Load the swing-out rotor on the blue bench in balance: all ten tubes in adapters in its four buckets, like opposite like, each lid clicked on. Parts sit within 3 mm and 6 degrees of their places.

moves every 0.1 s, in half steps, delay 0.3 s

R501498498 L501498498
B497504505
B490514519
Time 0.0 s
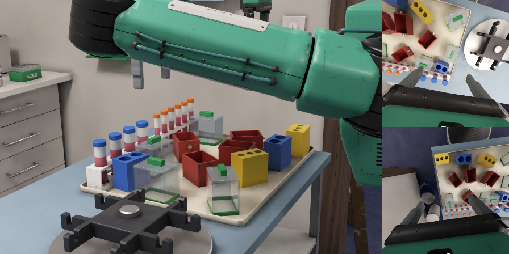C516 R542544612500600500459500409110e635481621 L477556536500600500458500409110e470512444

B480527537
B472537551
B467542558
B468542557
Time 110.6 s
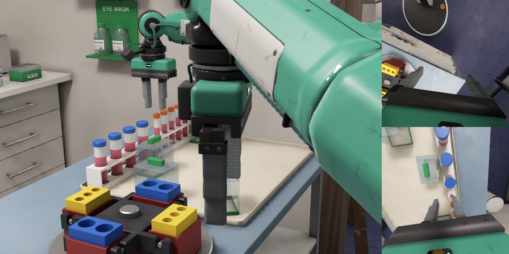C516 R473583596500600499411500546033e566537598 L509556382500600500481500402110e541526299

hold
hold
hold
hold
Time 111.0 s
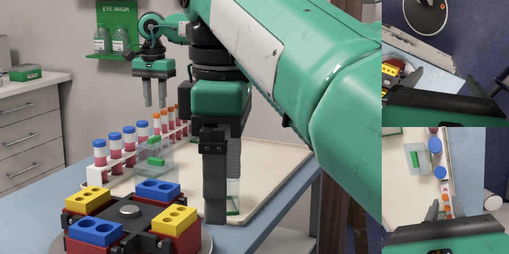C516 R472585600500600500411500546033e565538598 L509556382500600500481500402110e541526299

hold
hold
hold
R501498498
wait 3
R504510499
R506524499
R506528499
R504526499
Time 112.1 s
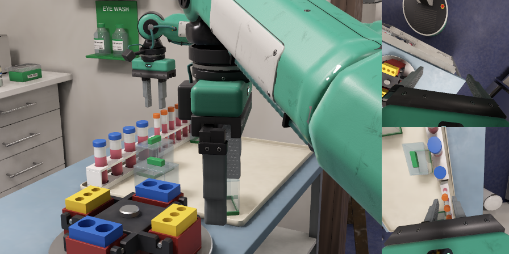C516 R472585600500600500411500546033e565538598 L509556382500600500481500402110e541526299

R502522500
R502520500
hold
hold
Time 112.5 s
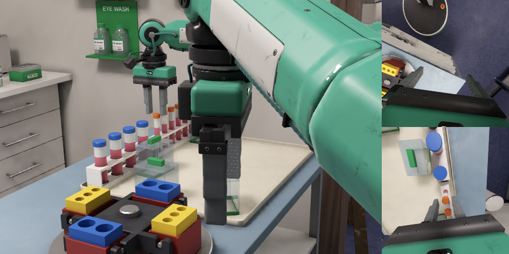C516 R473591600500600500411500546033e566540598 L509556382500600500481500402110e541526299

R502498500
R502498500500502500466
hold
R502498500500500500500
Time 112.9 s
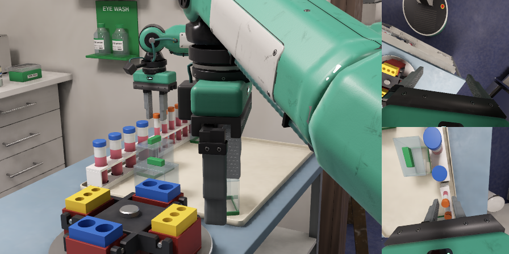C516 R473593600500600500411500546033e566541598 L509556382500600500481500402110e541526299

hold
hold
hold
R502468500
R502436500
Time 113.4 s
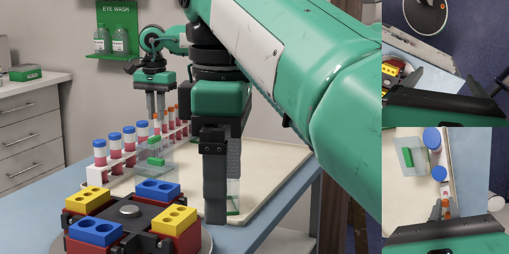C516 R473593600500600500412500547018e566541598 L509556382500600500481500402110e541526299

R503408497
R504398491
R505400470
R509414444
